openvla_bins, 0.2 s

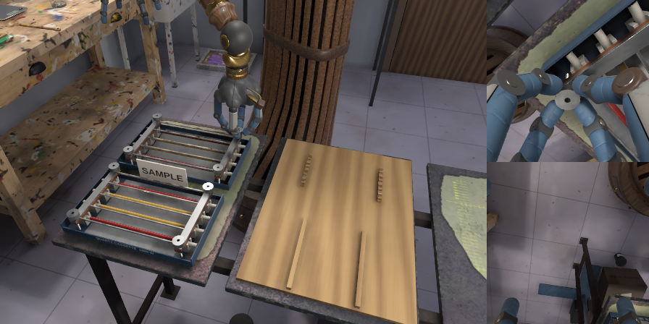R -417 -562 1415, 1 76 65, 63 50 -59, 195, tips 0 -110 179, 109 0 179, 0 109 179, -109 0 179. L -15 -97 1129, 1 76 65, -20 64 -74, 22, tips 0 20 178, 21 -1 178, -1 -21 178, -21 2 178. Camera 730, -1 -76 -65

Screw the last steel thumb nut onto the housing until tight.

128 128 128 128 128 128 255 128 128 128 128 128 128 128 128 128 128 128 128 129 128 128 129 192 182 9 128 126 128 126 129 127 128 130 127 130 127 127
